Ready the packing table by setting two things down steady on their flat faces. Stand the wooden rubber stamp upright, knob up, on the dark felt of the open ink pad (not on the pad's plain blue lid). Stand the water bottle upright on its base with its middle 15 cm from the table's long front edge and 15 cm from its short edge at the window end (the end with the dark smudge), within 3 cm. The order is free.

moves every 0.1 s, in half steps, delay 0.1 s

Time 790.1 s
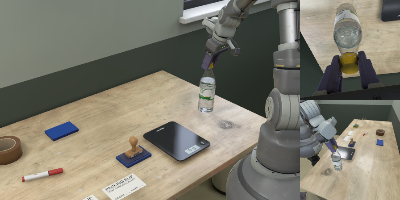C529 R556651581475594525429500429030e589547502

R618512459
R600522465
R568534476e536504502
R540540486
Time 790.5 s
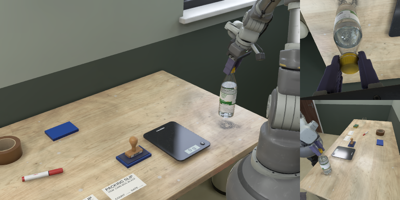C529 R575653574476594525429500429030e597544495

R516530494
hold
hold
hold
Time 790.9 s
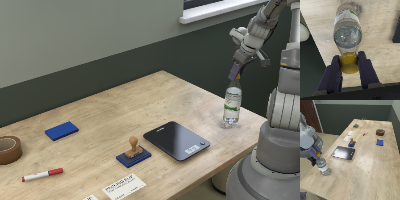C529 R578658573476594524429500429030e601545498

hold
R500506500
R500516500
R500522500
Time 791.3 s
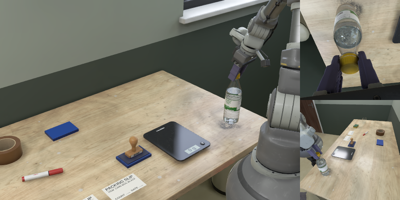C529 R578659573476594524429500429030e601545498

R502518500
R500510498
hold
R500498498
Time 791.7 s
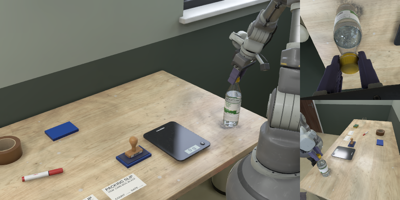C529 R578662573476594524429500429030e602546500

hold
hold
R500498500500500500540
R500500500500500500540
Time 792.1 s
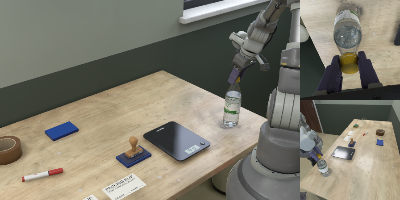C529 R578662573476594524429500429030e602546500

R500500500500500500540
R500498498500500500540
R500498498500500500537
hold
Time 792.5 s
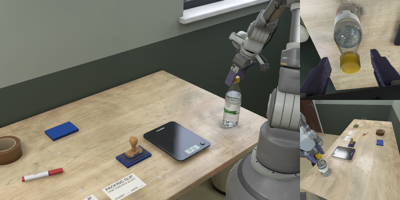C529 R578662573476594524429500429070e602546500

R500500500
hold
R504486496
R510458488
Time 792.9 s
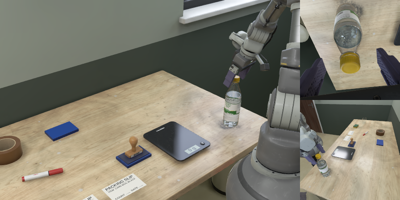C529 R578662573476594524429500429091e602546500

R518426480
R526400472
R528396472
R526404474
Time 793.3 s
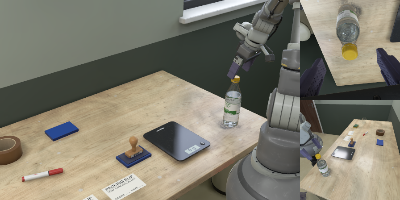C529 R581650570476594525429500429091e600543492

R518430482
R510460490
hold
hold
